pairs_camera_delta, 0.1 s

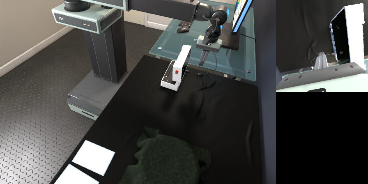R 350 -160 884, -1 66 75, -91 -31 27, 0. Camera 689, 1 -66 -75

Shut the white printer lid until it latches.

position x=-18 y=-2 z=+1 rotation rx=+0.0 ry=-3.4 rz=-3.8 grip=+1
